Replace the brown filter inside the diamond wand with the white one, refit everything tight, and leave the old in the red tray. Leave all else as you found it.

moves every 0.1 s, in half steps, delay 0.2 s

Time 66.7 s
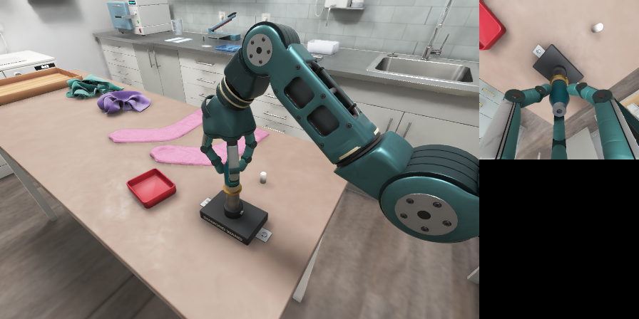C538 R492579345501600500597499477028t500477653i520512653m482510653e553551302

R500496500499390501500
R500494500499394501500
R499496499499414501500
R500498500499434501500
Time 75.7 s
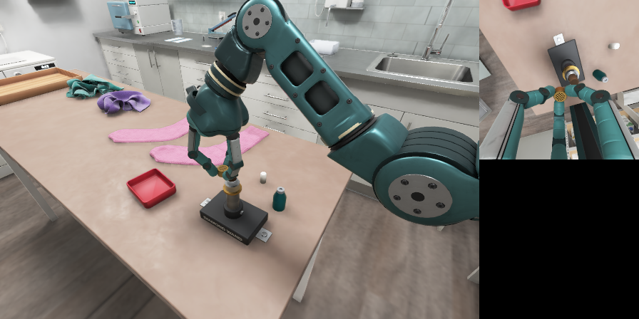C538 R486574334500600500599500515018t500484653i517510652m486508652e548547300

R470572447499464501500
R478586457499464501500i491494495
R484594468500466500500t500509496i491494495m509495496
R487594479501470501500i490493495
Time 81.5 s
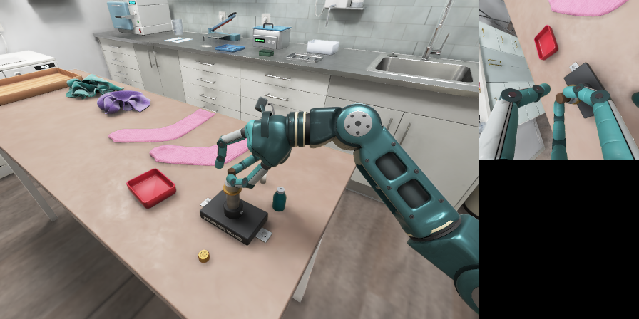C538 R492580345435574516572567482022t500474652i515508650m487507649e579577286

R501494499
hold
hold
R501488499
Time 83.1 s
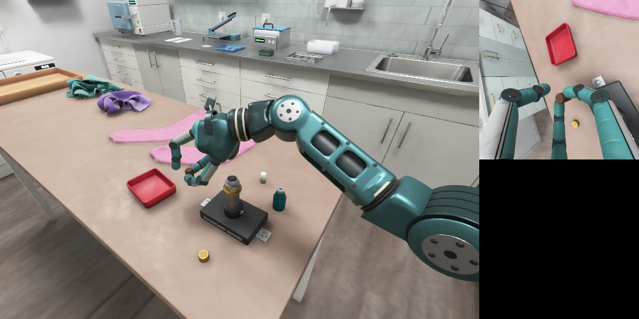C538 R465586349438578508577563490021t500474652i514508650m487507649e562562296

hold
hold
hold
hold
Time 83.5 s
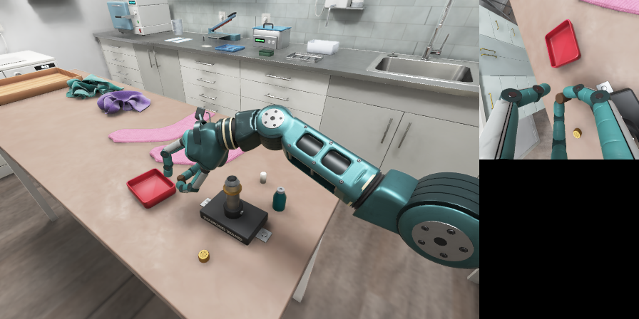C538 R463588349438578508577563490021t500474652i514508650m487507649e560561297

hold
R499504501
R499504501
R499502501
hold
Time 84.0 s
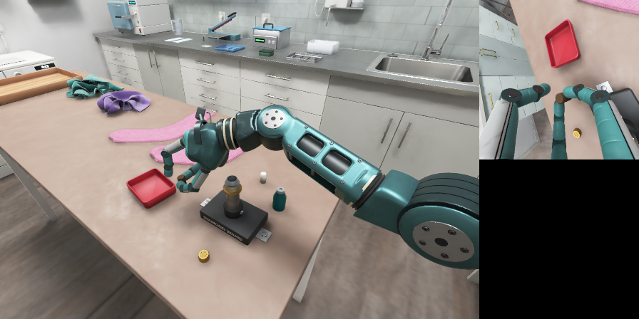C538 R463589349438578508577563490021t500474652i514508650m487507649e560561297

hold
hold
B508500500
B521500500
B537500499
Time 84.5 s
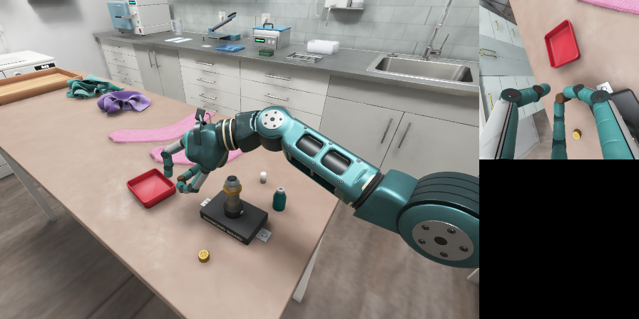C538 R463588350438578508577563490021t500474652i514508650m487507649e559560298

B548500499
B554500499
B553500499
B548500499
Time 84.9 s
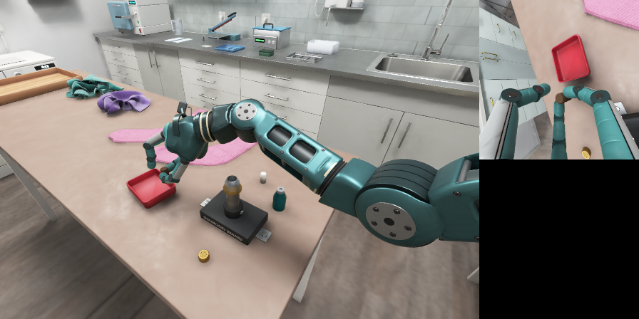C538 R442589362438578508577563490021t500474652i514508650m487507649e543560308

B537500499
B522500500
hold
hold
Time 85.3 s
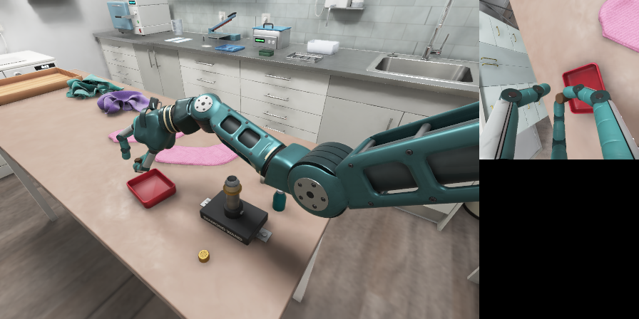C538 R431590369438578508577562490021t500474652i514508650m487507649e528560316

hold
hold
R496502502
hold
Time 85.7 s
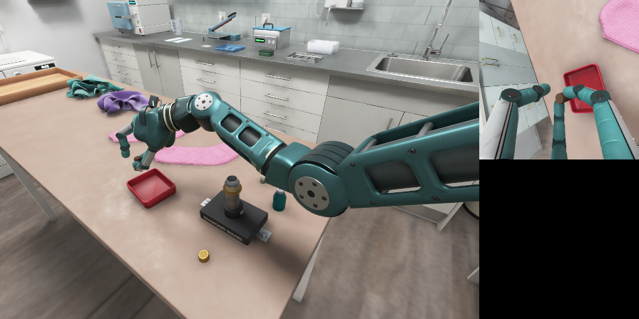C538 R432588368438578508577563490021t500474652i514508650m487507649e528560316

hold
hold
hold
hold
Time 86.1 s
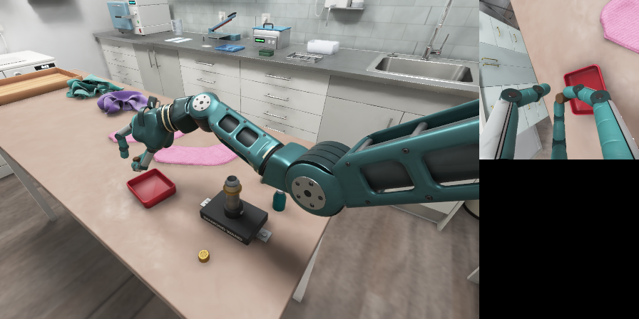C538 R431589368438578508577563490021t500474652i514508650m487507649e528560316

R497520500
R494542503
R492558503
R492562503
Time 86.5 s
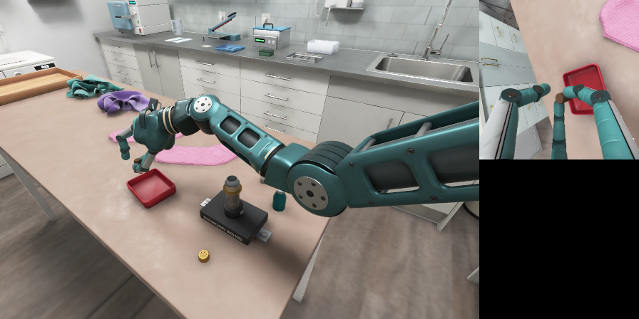C538 R431594369438578508577563490021t500474652i514508650m487507649e528560316

R496556502
R499542501
R499532501
R500526500
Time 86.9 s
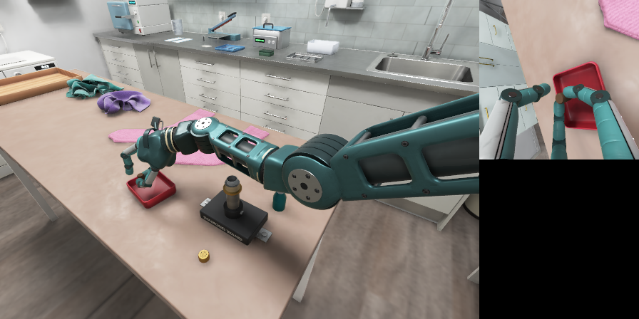C538 R430605369438578508577563490021t500474652i514508650m487507649e526557318

R500518500
R500512500
hold
hold
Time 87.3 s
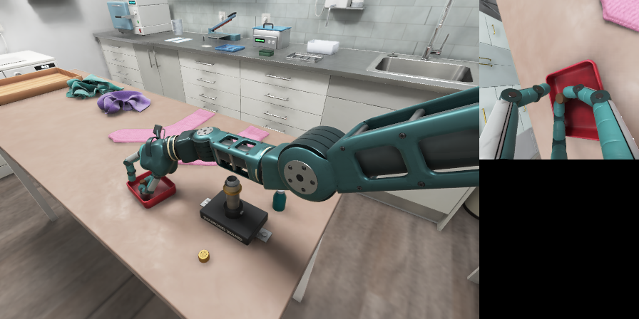C538 R430609369438578508577563490021t500474652i514508650m487507649e525555319

hold
hold
Ri500500498m500500497
Ri509505498m491505498
hold
